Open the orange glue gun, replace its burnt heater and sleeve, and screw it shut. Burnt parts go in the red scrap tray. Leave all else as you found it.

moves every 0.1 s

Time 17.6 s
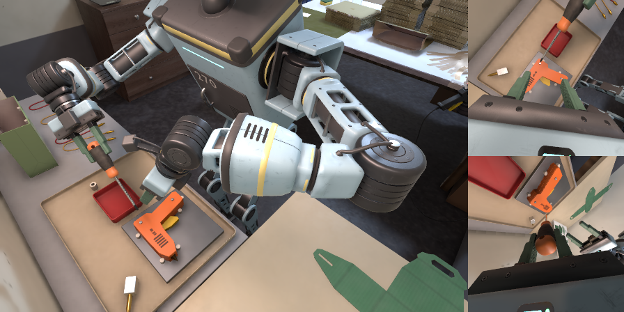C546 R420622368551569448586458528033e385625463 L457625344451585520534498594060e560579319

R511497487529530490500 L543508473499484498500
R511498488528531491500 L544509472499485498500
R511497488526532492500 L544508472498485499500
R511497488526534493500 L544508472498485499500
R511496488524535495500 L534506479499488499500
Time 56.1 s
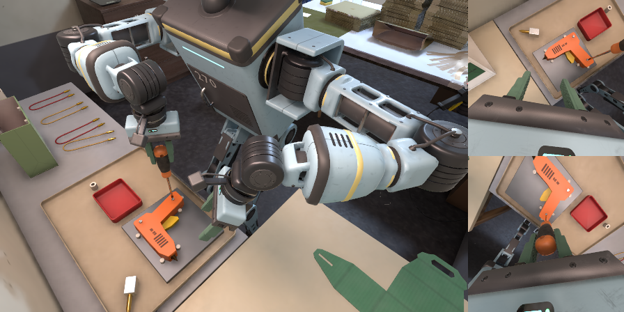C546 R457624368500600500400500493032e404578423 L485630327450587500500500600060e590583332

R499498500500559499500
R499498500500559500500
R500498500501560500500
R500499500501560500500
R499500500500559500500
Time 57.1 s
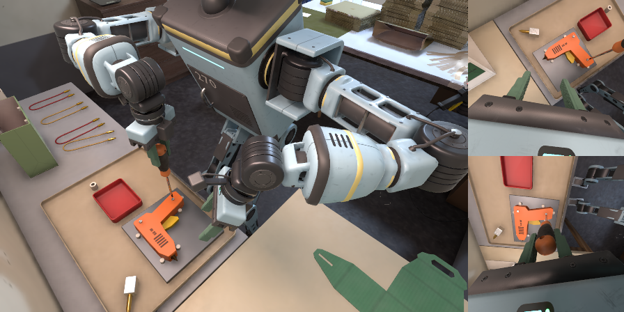C546 R457623368500600500552501585032e403573424 L485630326450587500500500600060e590584332

R500500500501557499500
R500499500500556500500
R501501501500558500500
R501499500500559500500
R501499500501559500500
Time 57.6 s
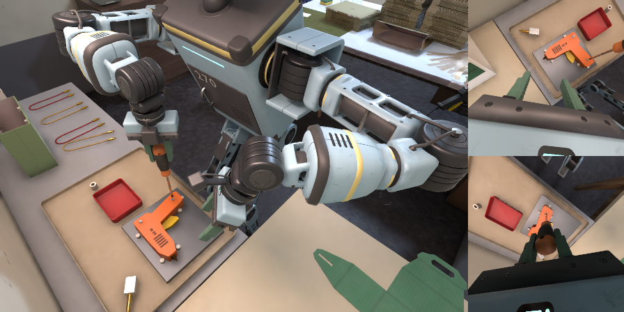C546 R457623369500600500600500494032e403569425 L485630326450587500500500600060e590583332

R501500500501559500500
R501500500501560500500
R500500500500560500500
R500499500500550500500
R500499500500528500500
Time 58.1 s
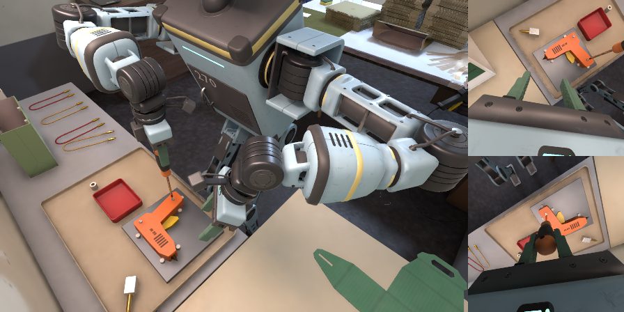C546 R457623369500600500544500410032e404565425 L485630326450587500500500600060e590583332

R500500500500509500500
hold
hold
R500503499
R500506499
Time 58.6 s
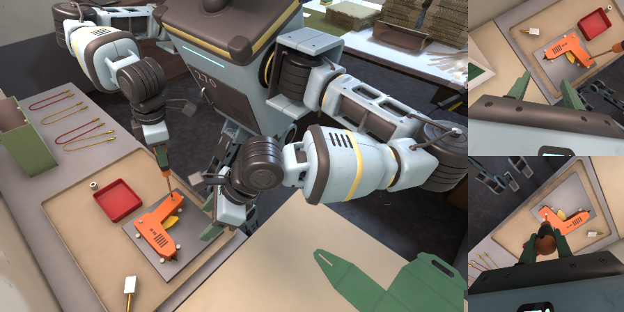C546 R457624369500600500537500407032e404565425 L485630326450587500500500600060e590583332

R500508500
R500507500500496500500
R499504500500475500500
R499502500500453500500
R499502500499442500500
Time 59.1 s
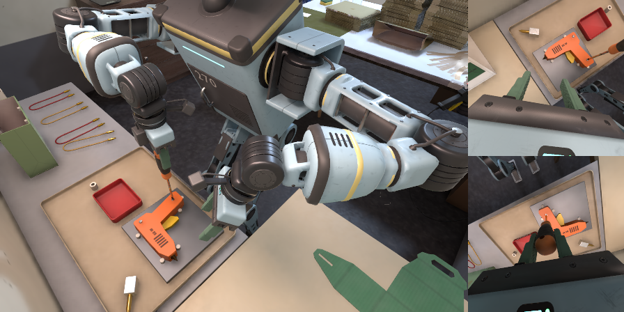C546 R457626369500600500567500426032e404568425 L485630327450587500500500600060e590583332

R499502500499440500500
R499502500499441500500
R499503500500442500500
R499503500500442500500
R499503500500442500500
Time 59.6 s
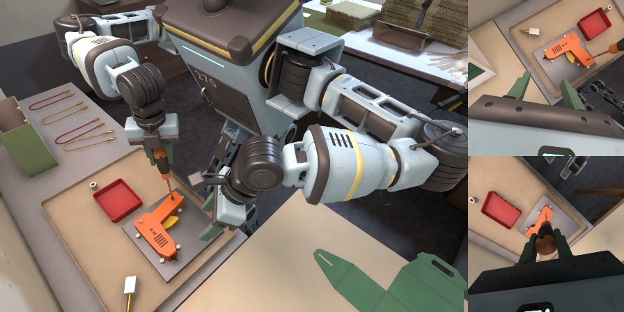C546 R457626369500600500597500524032e403572424 L485630327450587500500500600060e590583332

R499503499500442500500e500503499
R500503499500442500500
R500503499499442500500
R500503500499442500500
R500503499499442500500
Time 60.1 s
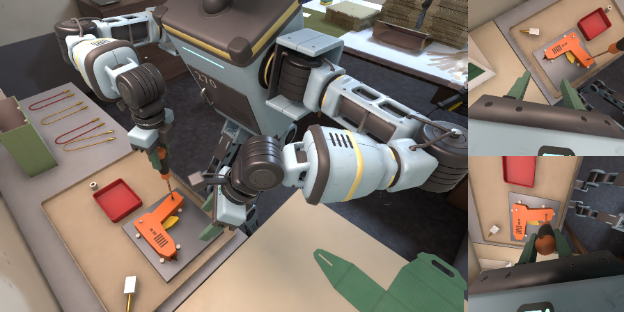C546 R457626368500600500526500597032e403574424 L485630327450586500500500600060e590583332

R500503499499442500500
R501503499500443500500
R501503499500442500500
R501503500499441500500
R500503500499440500500
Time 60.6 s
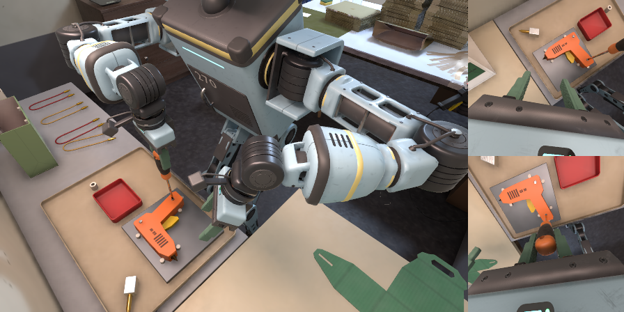C546 R457626368500600500428500569032e403577423 L485630327450587500500500600060e590583332

R501503500499440500500
R501503500500440500500
R501503500500439500500e500501500
R501503500500439500500
R500501501500451500500
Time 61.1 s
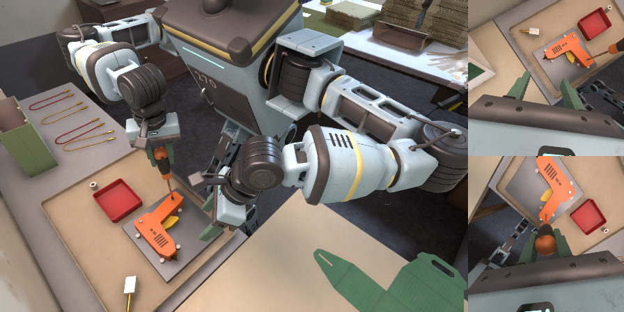C546 R457626368500600500406500465032e404578423 L485630327450587500500500600060e590584332

R500497501500475500500
R500494500500504500500
R500494500500533500500
R500497500500552500500
R499498499501559500500
